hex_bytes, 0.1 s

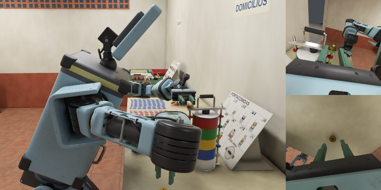R 81 511 735, -1 100 0, 77 1 -63, 46. L 203 285 966, 7 9 -99, -100 0 -7, 34. Base. Camera 580, 0 25 97, 100 0 0

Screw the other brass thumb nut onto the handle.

7FC7FF8068007FF7F9950800800800800800800B08800800800
